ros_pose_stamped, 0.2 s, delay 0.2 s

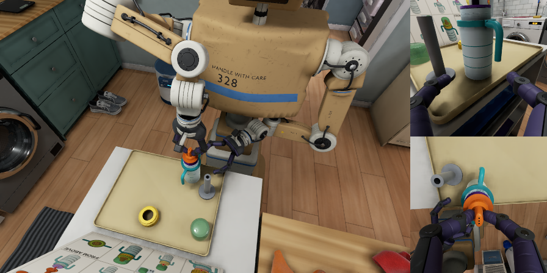R 350 -128 176, 0 -3 -100, -10 -99 3, 9, tips 0 -13 145, 0 13 145. L 292 -77 40, 73 -67 -13, -68 -74 0, 79, tips 0 48 146, 0 -48 147. Base. Camera 686 -4 722, -59 -13 -80, -24 97 1
right_pose: {position: {x: 0.3496, y: -0.1280, z: 0.1760}, orientation: {x: 0.999, y: -0.048, z: -0.001, w: 0.017}}
right_gripper: {position: 0.0086}
right_thumb: {thumb_x: 0.0000, thumb_y: -0.0127, thumb_z: 0.1452}
right_index: {index_x: 0.0000, index_y: 0.0125, index_z: 0.1451}
left_pose: {position: {x: 0.2920, y: -0.0771, z: 0.0404}, orientation: {x: 0.700, y: -0.271, z: 0.615, w: 0.241}}
left_gripper: {position: 0.0793}
left_thumb: {thumb_x: 0.0000, thumb_y: 0.0482, thumb_z: 0.1457}
left_index: {index_x: 0.0000, index_y: -0.0478, index_z: 0.1467}
base: {forward: 0.0000, left: 0.0000, turn_left: 0.000}

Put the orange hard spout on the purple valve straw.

right_pose: {position: {x: 0.3495, y: -0.1276, z: 0.1627}, orientation: {x: 0.999, y: -0.041, z: 0.001, w: 0.019}}
right_gripper: {position: 0.0000}
right_thumb: {thumb_x: 0.0000, thumb_y: -0.0103, thumb_z: 0.1445}
right_index: {index_x: 0.0000, index_y: 0.0090, index_z: 0.1446}
left_pose: {position: {x: 0.2919, y: -0.0772, z: 0.0405}, orientation: {x: 0.700, y: -0.271, z: 0.615, w: 0.241}}
left_gripper: {position: 0.0792}
left_index: {index_x: 0.0000, index_y: -0.0475, index_z: 0.1466}
base: {forward: 0.0000, left: 0.0001, turn_left: 0.000}
